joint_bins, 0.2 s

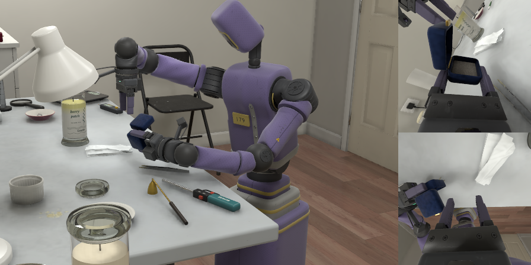R joints 127 48 -92 83 104 -106 -124, 432 -219 157, 2 0 -100, -34 -94 -1, 42. L joints 61 1 -34 64 107 -60 47, 468 -131 82, 0 -100 0, -49 0 -87, 54. Torso joints 155. Camera 1569 1003 575, -74 -61 -28, -64 77 2

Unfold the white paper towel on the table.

113 146 124 138 119 140 141 126 126 131 125 136 128 131 162 173 128
